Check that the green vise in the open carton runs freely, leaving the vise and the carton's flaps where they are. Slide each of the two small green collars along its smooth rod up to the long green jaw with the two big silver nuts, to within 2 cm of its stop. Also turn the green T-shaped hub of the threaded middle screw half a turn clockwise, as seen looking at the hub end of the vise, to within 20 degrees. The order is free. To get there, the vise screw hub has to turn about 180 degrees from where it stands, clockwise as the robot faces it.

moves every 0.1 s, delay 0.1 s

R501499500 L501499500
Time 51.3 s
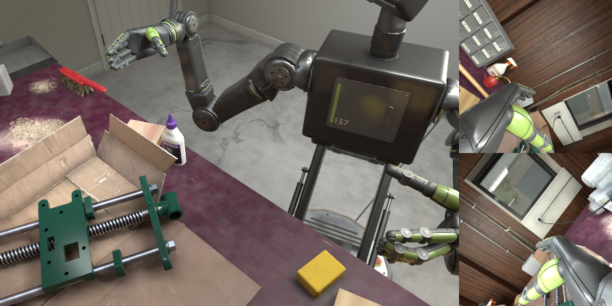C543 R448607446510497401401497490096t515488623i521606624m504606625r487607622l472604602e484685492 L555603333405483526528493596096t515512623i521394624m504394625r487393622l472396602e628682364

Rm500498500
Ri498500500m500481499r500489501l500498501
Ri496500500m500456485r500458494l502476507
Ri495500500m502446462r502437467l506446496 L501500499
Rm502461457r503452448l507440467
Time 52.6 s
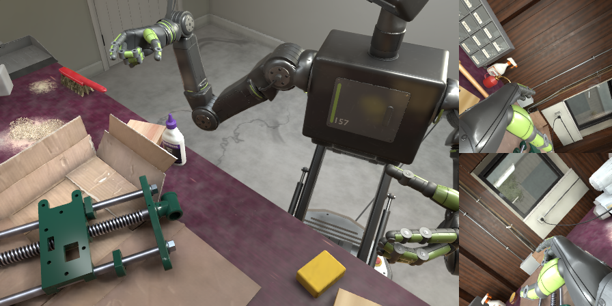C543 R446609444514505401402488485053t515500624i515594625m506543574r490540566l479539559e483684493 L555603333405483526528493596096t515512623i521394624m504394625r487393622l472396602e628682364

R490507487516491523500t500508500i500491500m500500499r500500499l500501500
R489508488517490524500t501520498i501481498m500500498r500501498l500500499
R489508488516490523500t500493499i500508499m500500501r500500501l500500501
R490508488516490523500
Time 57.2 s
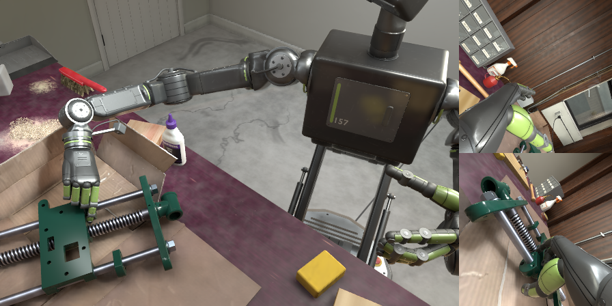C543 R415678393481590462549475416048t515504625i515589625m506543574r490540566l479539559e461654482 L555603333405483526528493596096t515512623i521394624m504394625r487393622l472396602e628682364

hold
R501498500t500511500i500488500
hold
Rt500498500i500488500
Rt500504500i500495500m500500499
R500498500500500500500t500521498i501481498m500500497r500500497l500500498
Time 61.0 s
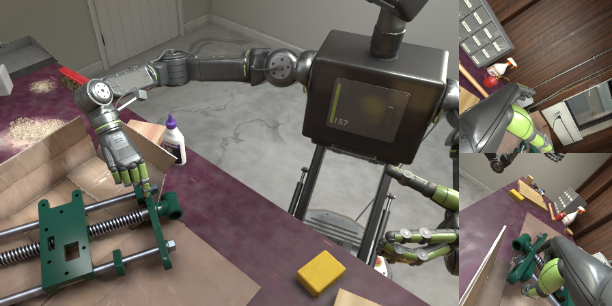C543 R445669405505599490563489423048t515503625i515590626m506543574r490540566l478539559e460645487 L555603333405483526528493596096t515512623i521394624m504394625r487393622l472396602e628682364

R513488499511474510500e495499462
R514489499511475509500e496491469
R514490500510477508500e497489475
R514492499510478507500e497484478 L502499501
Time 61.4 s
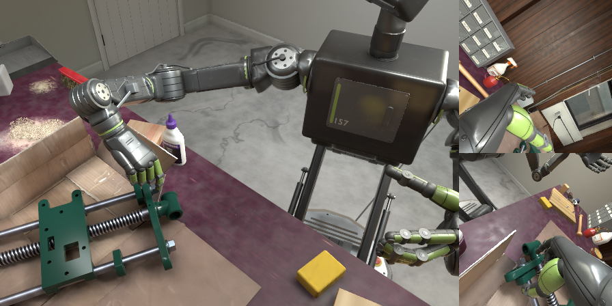C543 R449665405491599506587510452048t515504624i515590626m506543574r490540566l478539559e457645471 L555603333405483526528492596096t515512623i521394624m504394625r487393622l472396602e628682364

R514494498510479506500e497477482
R515494498510479506500e497470485
R515495498510479506500e498467486
R516496498510478505500e501466485 Le500500501
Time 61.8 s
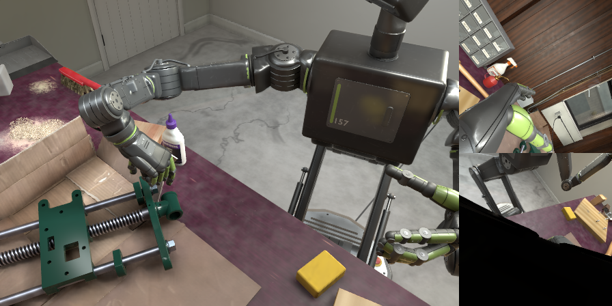C543 R455662404478596516596525485048t515504624i515590626m506543574r490540566l478539559e456635463 L555603333405483526528493596096t515512623i521394624m504394625r487393622l472396602e628682363

R517497498511476505500e503466482
R518498498512475506500e505468478
R518498497513475506500e508469475
R518500497513475505500e511469473
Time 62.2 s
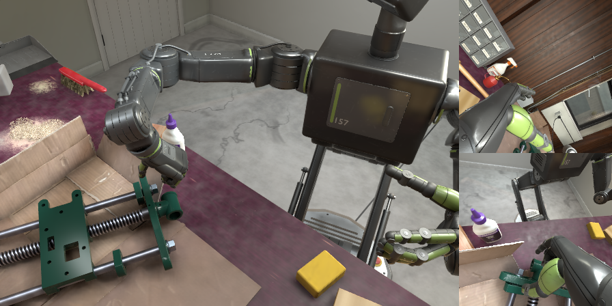C543 R461661403463591521592532524048t515504624i515590626m506543574r490540566l478539559e457621455 L555603333405483526528493596096t515512623i521394624m504394625r487393622l472396602e628682364

R517501497513475505500e513472472
R517501497513474506500e515475471
R517502496514474506500e517478470
R516503496514475506500e519481469
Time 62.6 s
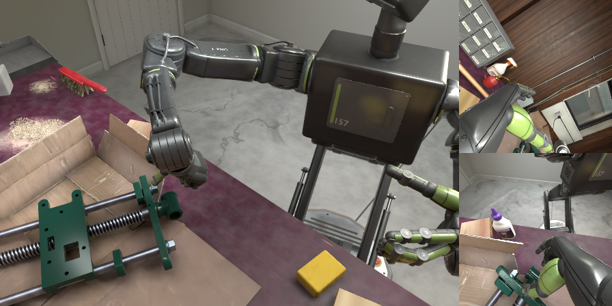C543 R468662401447583520571530563048t515504624i515590626m506543574r490540566l478539559e463608444 L555603333405483526528493596096t515512623i521394624m504394625r487393622l472396602e628682364

R515503496514476506500e520484470
R514504496515475506500e522486470
R512505496515475506500e523489470
R510506497515476506500e523490473
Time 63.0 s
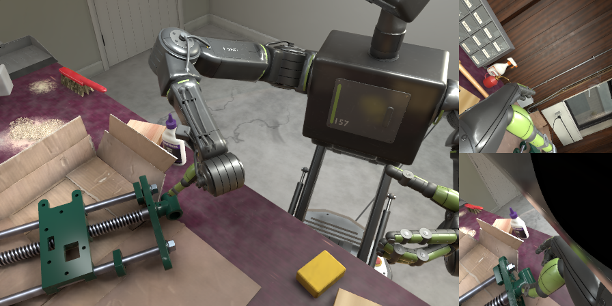C543 R473663399433573514538518591048t515504624i515590626m506543574r490540566l478539559e472600430 L555603333405483526528493596096t515512623i521394624m504394625r487393622l472396602e628682364

R509506497516477506500e523493474
R507506498516477506500e521498476
R504507499516477505500e519500479
R501508499513481504500e515501484
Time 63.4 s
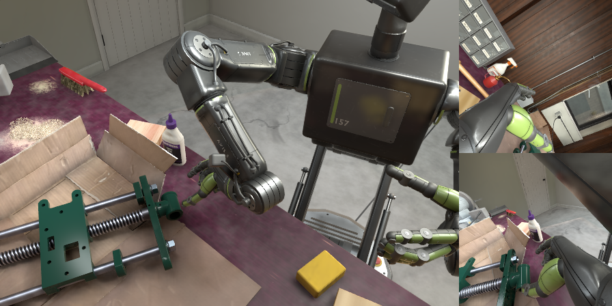C543 R477666397423564504502496600048t515504624i515590626m506543574r490540566l478539559e482598419 L555603333405483526528493596096t515512623i521394624m504394625r487393622l472396602e628682364

R499508499508488503500
R499506500504494501500
hold
hold
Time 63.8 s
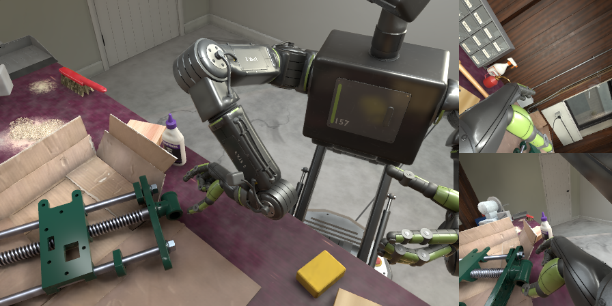C543 R476669396420560497482481597048t515504624i515590626m506543574r490540566l478539559e486599414 L555603333405483526528493596096t515512623i521394624m504394625r487393622l472396602e628682364

R500499501500500500500
hold
R499500501
R496504501
R492509501
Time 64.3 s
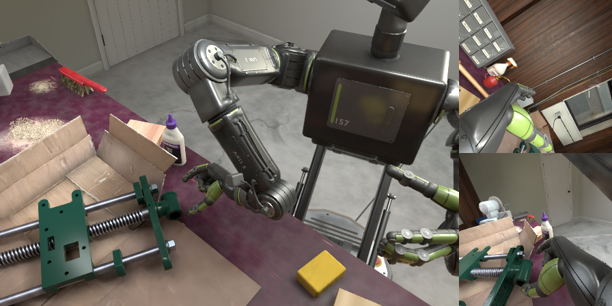C543 R476670396420560497482481597048t515504624i515590626m506543574r490540566l478539559e486599414 L555603333405483526528493596096t515512623i521394624m504394625r487393622l472396602e628682364

R487514500
R484516500
R485513500
R488509501
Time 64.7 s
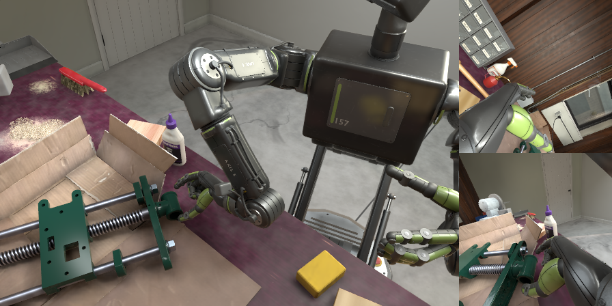C543 R470676396420560497482481597048t515504624i515590626m506543574r490540566l478539559e484603414 L555603333405483526528492596096t515512623i521394624m504394625r487393622l472396602e628682364

R492505501 L501499501
R496503501
hold
hold
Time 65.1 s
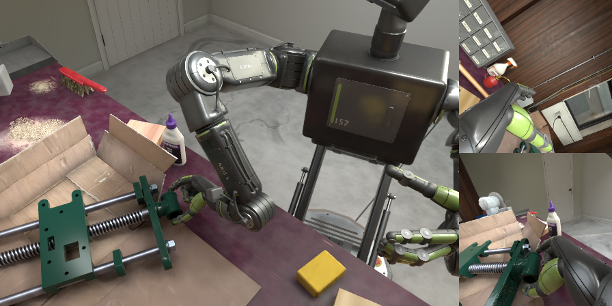C543 R466679396420560497482481597048t515504624i515590626m506543574r490540566l478539559e482605415 L555603333405483526528493596096t515512623i521394624m504394625r487393622l472396602e628682364

hold
hold
hold
R499499501
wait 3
Rt500504500i500496500
hold
Rt500504500i500496500
Rt500504500i500496500
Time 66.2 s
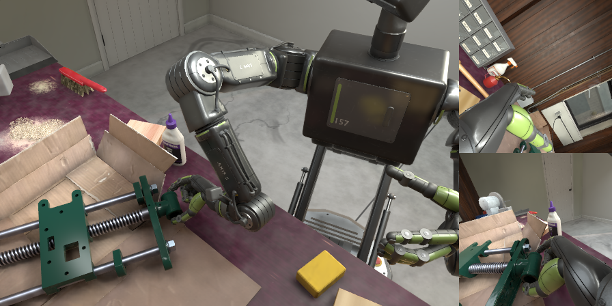C543 R466679396420560497482481597043t515507624i515586626m506543574r490540566l478539559e482605415 L555603333405483526528493596096t515512623i521394624m504394625r487393622l472396602e628682364

Rt500504500i500496500
Rt500504500i500496500
Rt500504500i500496500
Ri500501500
Rt500503500i500501500
Rt500504500
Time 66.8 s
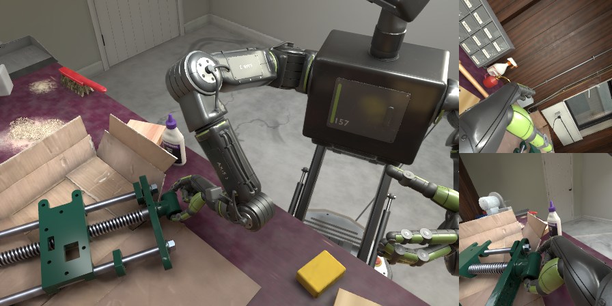C543 R466679396420560497482481597034t515514624i515583626m506543574r490540566l478539559e482605415 L555603333405483526528493596096t515512623i521394624m504394625r487393622l472396602e628682364

hold
Rt500504500
Rt500504500
hold
Rt501507499i501492500
Rt502521495i502477497m500500497r500500497l501500498
Rt503534489i504465491
Rt504538487i504463489m500500497r500500497l501500497
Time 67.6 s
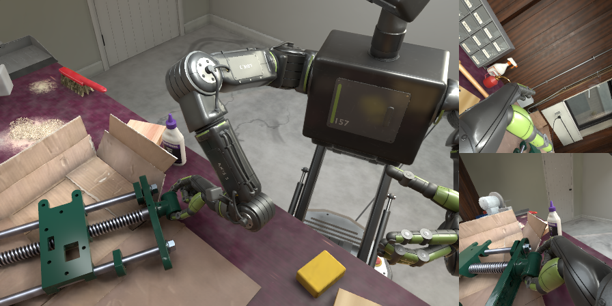C543 R466679396420560497482481597028t515519624i515580626m506543572r490540564l479539558e482605415 L555603333405483526528493596096t515512623i521394624m504394625r487393622l472396602e628682364

R501498501497500500500t505541485i504463488m500500497r500500497
R503497502492501500500t508541485i503468490m500500497l501500498
R503497503486502499500t510539486i503471491m500500497r500500497l500500498
R503496504479502498500m500500497l500500498
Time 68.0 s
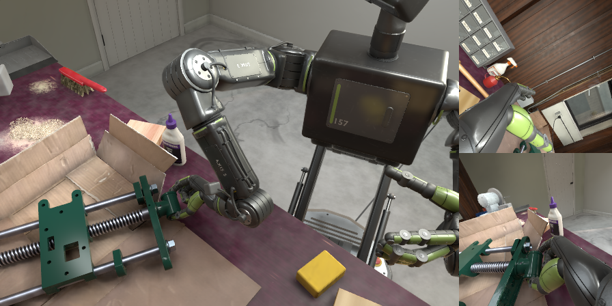C543 R465680396421561491481490598022t510521624i518572624m506543568r490540561l479539555e480604417 L555603333405483526528492596096t515512623i521394624m504394625r487393622l472396602e628682364

R503496505474503499500m500500497r500501497l500501498e489487521
R503496505473504500500e488490522
R503496506473505500500t512538486m500501498r500501498l500501498
R503496506473506500500e482505525
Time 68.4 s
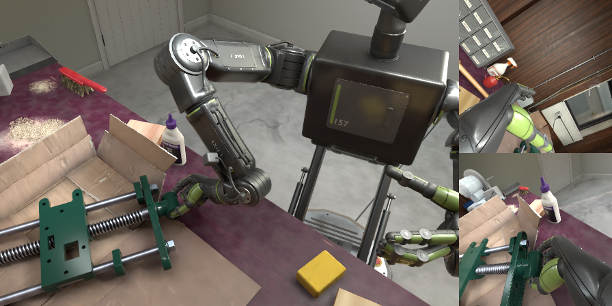C543 R465679396421555472484526595021t510522624i519572624m506543565r490541558l479540553e475601425 L555603333405483526528493596096t515512623i521394624m504394625r487393622l472396602e628682364

R503497506473507500500e481510525
R503498506474508501500t513539485m500501498r500501499l500501499
R504498505474510501500
R505499505474511500500e487515517
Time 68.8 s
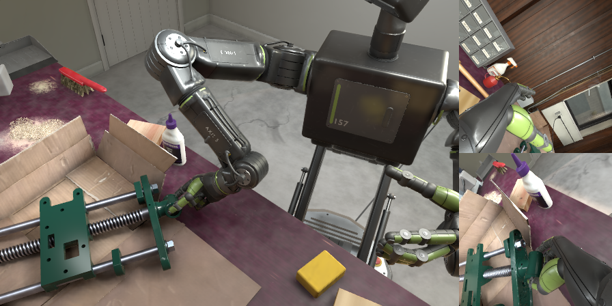C543 R465679396418541460492561579022t510522624i519572624m506545563r490542557l478541551e468603435 L555603333405483526528493596096t515512623i521394624m504394625r487393622l472396602e628682364

R505499505474512499500t515539485i500471491r499501499e486517519
R505499504474514498500e490513515
R505500503475515497500t517539485
R506500502476516496500
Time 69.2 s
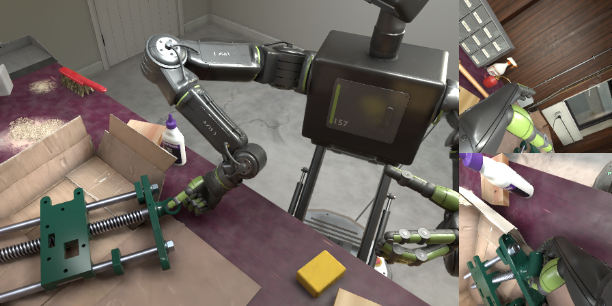C543 R465679397411526462503586551023t509521624i516574624m506545562r490543556l478542551e463609442 L555603333405483527528493596096t515512623i521394624m504394625r487393622l472396602e628682364

R506499501476517494500t519540484i503470491
R505499501477518492500
R505498501478519489500
R505498501479518488500
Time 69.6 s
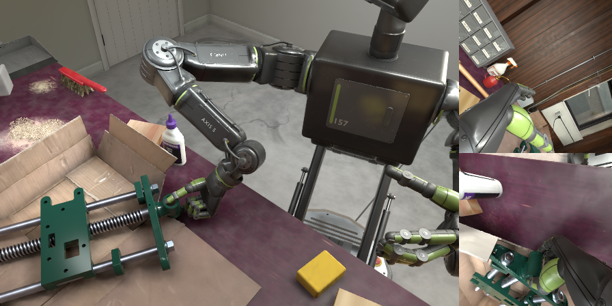C543 R465680397405518474515598516024t511521624i516576625m506545562r490543556l478542551e461613446 L555603333405483526528492596096t515512623i521394624m504394625r487393622l472396602e628682364

R504497501479518486500
R503497501480518484500
R503497502481516483500
R503496503481515481500t506539485
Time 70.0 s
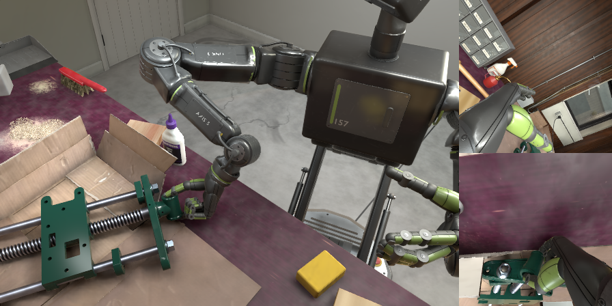C543 R466679396404527490528594479025t523521624i514577625m506545562r490543556l478542551e459616452 L555603333405483526528492596096t515512623i521394624m504394625r487393622l472396602e628682364

R503496503481514480500e495505535
R504496503481512480500t502538485e497505536
R504496504481510480500
R504496504481509480500t499538485
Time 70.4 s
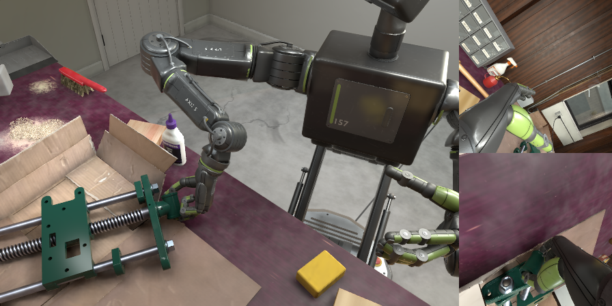C543 R465679396412547498541574446024t524522624i514576624m506545562r490543556l478542551e457618465 L555603333405483527528493596096t515512623i521394624m504394625r487393622l472396602e628682364

R503495504481508480500
R503495503481506479500
R503495503480504479500t498537485i505466490
R503495504480503480500
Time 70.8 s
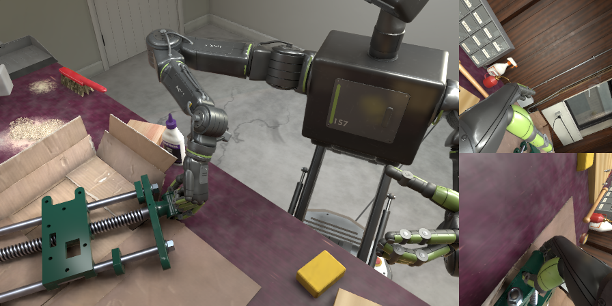C543 R465679396427568493548543423023t524523624i514576624m506545562r490543556l478542551e457624482 L555603333405483526528493596096t515512623i521394624m504394625r487393622l472396602e628682364

R503495504483501484500
R504495503488500488500t497537485i506466490
R505495502493499493500
hold
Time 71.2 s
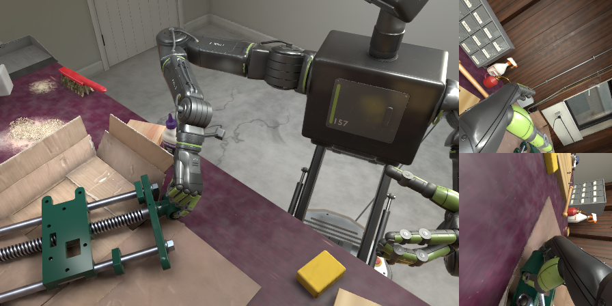C543 R465679397440578480549516414023t523523624i514576624m506545562r490543556l478542551e461630497 L555603333405483526528492596096t515512623i521394624m504394625r487393622l472396602e628682364

Rt496537485
hold
Rt497535487i505468491
R504496501t497518496i503484498
R503497501500499500500t500499500i500500501
R502497501t500498500i500502500
Rt500496500i500503500
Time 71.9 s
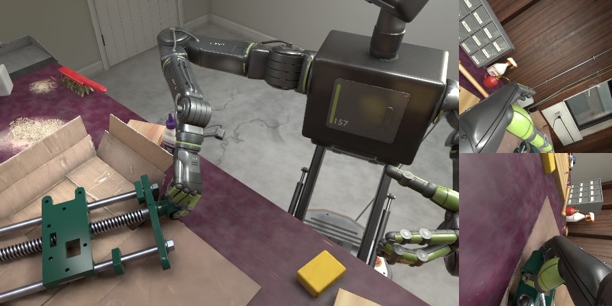C543 R465679397441578480549515414024t523522624i514578625m506545562r490543556l478542551e461630498 L555603333405483526528493596096t515512623i521394624m504394625r487393622l472396602e628682364

Rt498485500i501509500m500499503r500499502l500499502
R501499500500500500500t495482499i502514500m500498507r500499504l501498503
Rt494488500i502513500m500499508r501497505l501498506
Rt495497500i501502500m500500507r500499506
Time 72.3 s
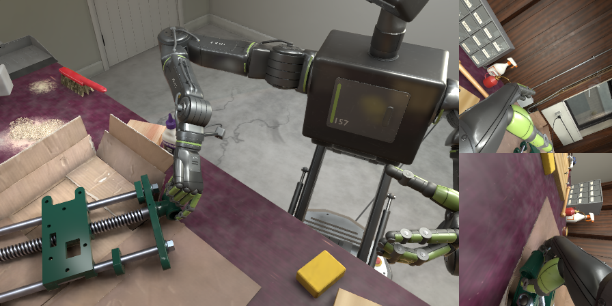C543 R465679397441578480549515414043t521509624i514589625m506544566r490541558l478541553e461630498 L555603333405483526528493596096t515512623i521394624m504394625r487393622l472396602e628682364

Ri500494500m500500505l500500503
Rr500501503l500500502
R502496501r500500502
R504491501m500500501r500500502l501500501
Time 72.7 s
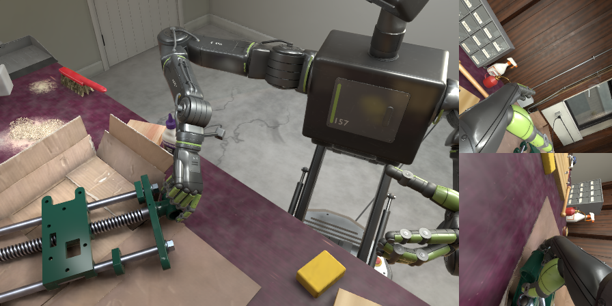C543 R465679397441578480549515414046t516506624i515589625m506543573r490540564l478540558e461630498 L555603333405483526528493596096t515512623i521394624m504394625r487393622l472396602e628682364

R504483498i500500501l501500501
R502474494500501499500
R493471485500503496500t499500500
R481473474500504493500
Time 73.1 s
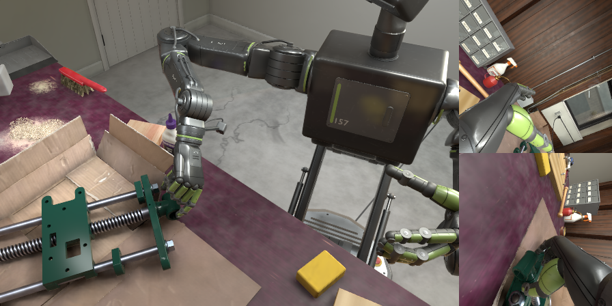C543 R466672396441578480549514414045t516506624i515588626m506543574r490540566l479539559e461629497 L555603333405483526528493596096t515512623i521394624m504394625r487393622l472396602e628682364

R472479465500506490500
R467486461499507488500e493482466
R466490460498507487500
R466491460497508487500
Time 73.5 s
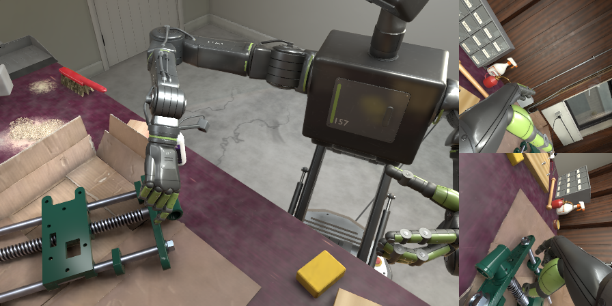C543 R455664382452586484543508410045t515506624i515588626m506543574r490540566l479539559e458623484 L555603333405483526528493596096t515512623i521394624m504394625r487393622l472396602e628682364

R470496462496508488500
R475500464496506490500
R482505474496504493500
R491509487
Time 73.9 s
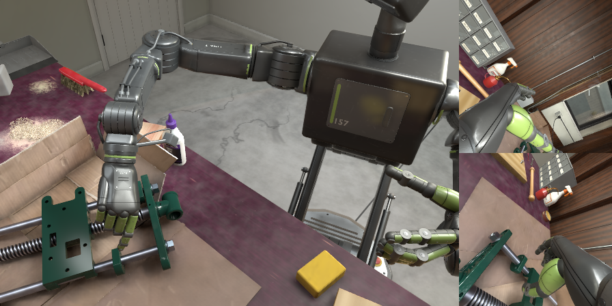C543 R442663365468593485533496406045t515506624i515588626m506543574r490540566l479539559e457619468 L555603333405483526528493596096t515512623i521394624m504394625r487393622l472396602e628682364

R497508497
hold
hold
hold
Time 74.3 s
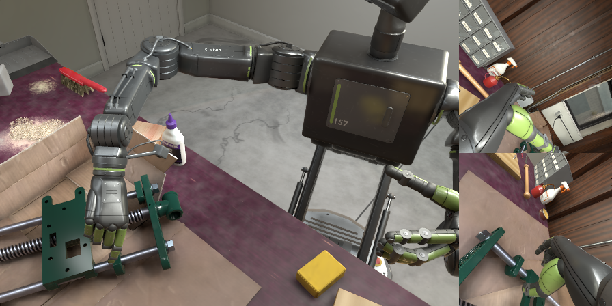C543 R439666361470594483532493405045t515506624i515588626m506543574r490540566l479539559e456620465 L555603333405483526528493596096t515512623i521394624m504394625r487393622l472396602e628682364

hold
hold
R499504500t500507500i500495500
R497509499t500512500i500490500
R495515497t500511500i500490500e500502494
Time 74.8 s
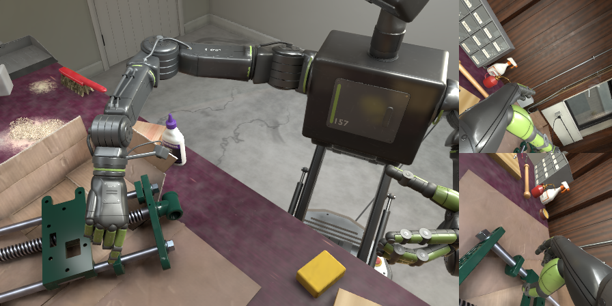C543 R439667361470594483532493405043t515507624i515587626m506543574r490540566l479539559e456621464 L555603333405483526528493596096t515512623i521394624m504394625r487393622l472396602e628682364

R493519496t500510500i500489500e500503492
R493521496t500509500
R494520497i500493500
R495515498t500502500
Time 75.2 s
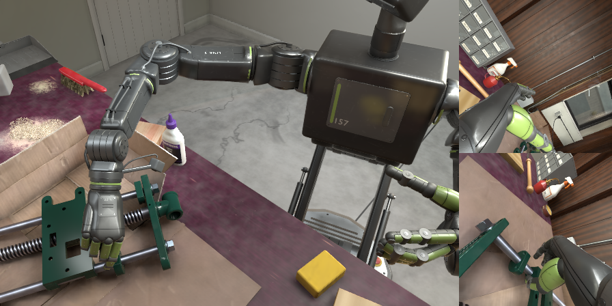C543 R435675359470594483532493405022t515521624i515573626m506543574r490540566l479539559e456623462 L555603333405483526528493596096t515512623i521394624m504394625r487393622l472396602e628682364

R497511499t500502500i500494499
R499506499t501509498i501488497m500500498r500500498l500500498
R500503499500500500500t500501500i500500499m500501500r500499500l500499500
Ri499504501m500500501r500500501l500500501
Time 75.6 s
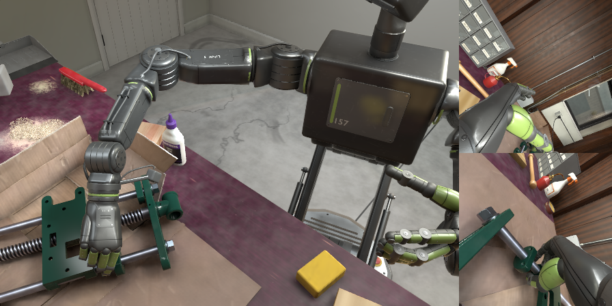C543 R433681358470594483532493405013t515526624i516565625m506543574r490540565l479539559e456625460 L555603333405483526528493596096t515512623i521394624m504394625r487393622l472396602e628682364

R501500501i499505501r500500501
hold
hold
R505498502
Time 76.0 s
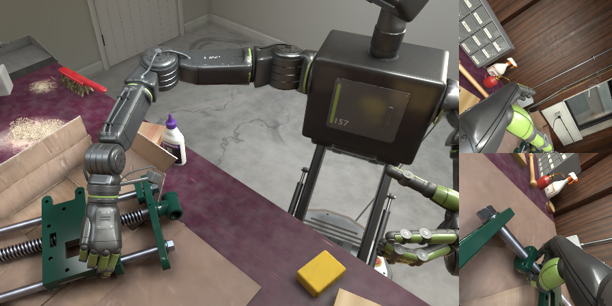C543 R433682358470594483532493405016t515525624i515569625m506543575r490540566l479539560e456625459 L555603333405483526528493596096t515512623i521394624m504394625r487393622l472396602e628682364

R509498503500500499500
R516497506500500498500
R523496508501500498500
R530497510502499497500t501500500i501497500
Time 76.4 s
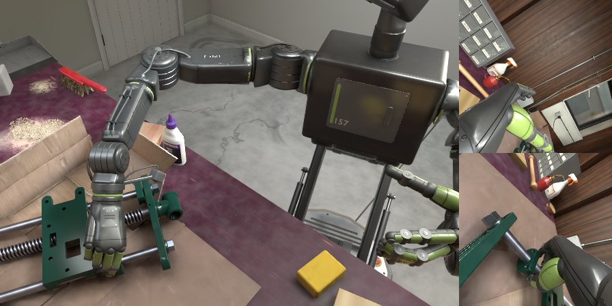C543 R436681359471594483531493405018t514525624i514571625m506543575r490540566l479539560e456625462 L555603333405483526528493596096t515512623i521394624m504394625r487393622l472396602e628682364

R534497512502499496500i501495500
R533497512t503501500i502494500e500495510
R529498510501499497500i502493499
R521498507t504501500i502492499
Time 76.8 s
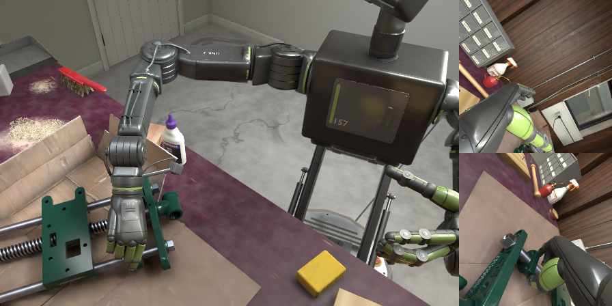C543 R448681363475596485531493405020t513524624i514573626m506543575r490540566l479539560e456623466 L555603333405483526528493596096t515512623i521394624m504394625r487393622l472396602e628682364

R514499505501499498500t504502500i502492499
R509499504i502492499
Ri502491499
Rt504503500
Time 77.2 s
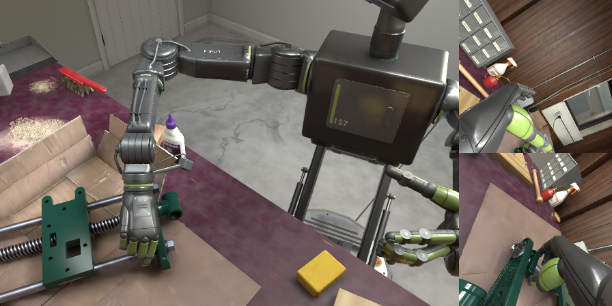C543 R453680365478596485531493405019t514524625i514572626m506543575r490540566l479539560e456623468 L555603333405483526528492596096t515512623i521394624m504394625r487393622l472396602e628682364

Ri502490498
Rt504496500i502497499
R503499502t504484499i502509500
R502498501500500500500t504481499i502512500
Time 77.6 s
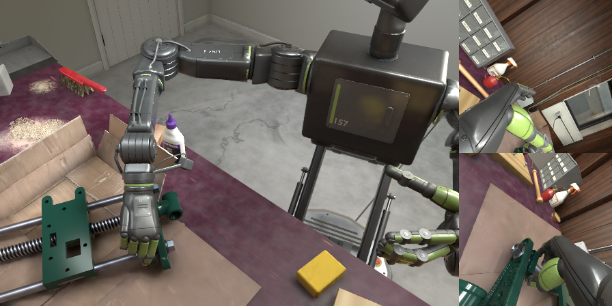C543 R453680365478596485531493405022t515521625i515572625m506543575r490540566l479539560e456623468 L555603333405483526528492596096t515512623i521394624m504394625r487393622l472396602e628682364

R502498500t502485499i502512500
R501497499t498496500i501509500
R500493499t497502501i499504500
R500486500i498500500
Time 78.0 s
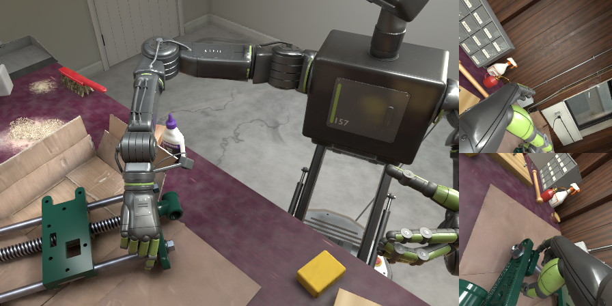C543 R453680365478596485531493405045t517505624i517587625m506543575r490540566l479539560e456623468 L555603333405483526528493596096t515512623i521394624m504394625r487393622l472396602e628682364

R499474502
R499463503t499501500
R499453502
R498448502e502484499
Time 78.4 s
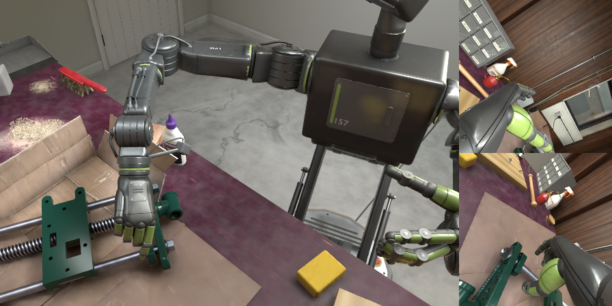C543 R452667365478596485531493405042t515508625i515586625m506543575r490540566l479539560e456621469 L555603333405483526528493596096t515512623i521394624m504394625r487393622l472396602e628682364

R499447502e503481498
R500450502
R500463501
R500476500
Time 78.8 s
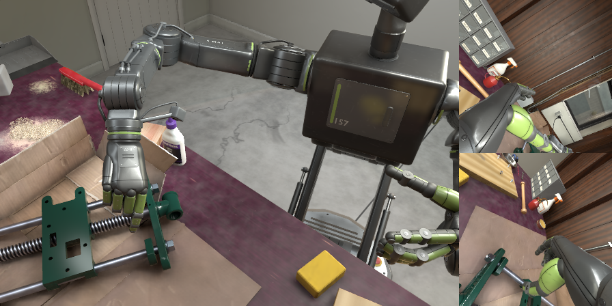C543 R451646366478596485532492405042t515508625i515586625m506543575r490540566l479539560e457614469 L555603333405483526528493596096t515512623i521394624m504394625r487393622l472396602e628682364

R501488500
R501496501
hold
hold
